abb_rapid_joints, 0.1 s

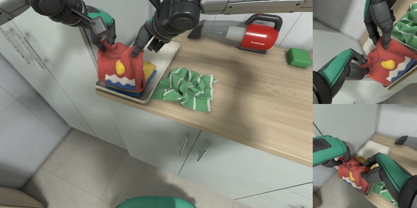R joints 113 33 -102 110 66 -53 111, 512 62 1036, -1 58 -82, 99 -13 -11, 4, tips 16 40 123, 23 59 125, 6 58 125, -10 43 56, -22 41 51. L joints 82 54 -64 116 56 -74 23, 544 157 1035, 22 19 -96, -85 52 -9, 1, tips 17 -40 123, 24 -57 126, 6 -55 124, -10 -43 56, -22 -41 51. Torso joints 248. Base. Head 0 46. Camera 131 0 1292, 60 0 -80, 0 -100 0
T_ROB_R: MoveAbsJ [113.4,32.9,-102.1,110.1,66.4,-52.6,110.6], vmax, fine, tool0;
T_ROB_R: g_MoveTo 3.7;
T_ROB_R: Set_thumb [16.2,40.0,123.2];
T_ROB_R: Set_index [22.8,59.3,124.7];
T_ROB_R: Set_middle [6.4,58.1,125.0];
T_ROB_R: Set_ring [-10.2,42.8,56.0];
T_ROB_R: Set_little [-21.8,41.5,50.9];
T_ROB_L: MoveAbsJ [81.6,54.4,-64.0,115.9,56.0,-73.8,23.4], vmax, fine, tool0;
T_ROB_L: g_MoveTo 0.7;
T_ROB_L: Set_thumb [16.9,-40.4,123.0];
T_ROB_L: Set_index [24.0,-57.0,125.5];
T_ROB_L: Set_middle [6.4,-55.1,124.2];
T_ROB_L: Set_ring [-10.1,-42.8,56.3];
T_ROB_L: Set_little [-21.8,-41.5,50.8];
Set_torso [247.7];
Set_base [0.0,0.0,0.0];
Set_head [0.1,45.9];

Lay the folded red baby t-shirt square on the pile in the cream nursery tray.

T_ROB_R: MoveAbsJ [112.5,32.9,-102.0,108.3,68.3,-51.8,108.6], vmax, fine, tool0;
T_ROB_R: g_MoveTo 0.0;
T_ROB_R: Set_thumb [18.0,59.1,115.1];
T_ROB_R: Set_index [22.0,50.0,121.8];
T_ROB_R: Set_middle [5.7,48.1,120.0];
T_ROB_R: Set_ring [-10.4,42.4,56.2];
T_ROB_R: Set_little [-21.1,40.6,51.6];
T_ROB_L: MoveAbsJ [81.8,52.8,-64.6,113.8,56.1,-74.4,22.6], vmax, fine, tool0;
T_ROB_L: g_MoveTo 0.0;
T_ROB_L: Set_thumb [17.3,-59.0,115.0];
T_ROB_L: Set_index [21.4,-44.5,120.6];
T_ROB_L: Set_middle [5.8,-47.5,120.3];
T_ROB_L: Set_ring [-10.6,-42.4,55.9];
T_ROB_L: Set_little [-21.1,-40.6,51.5];
Set_base [0.0,-0.1,0.0];
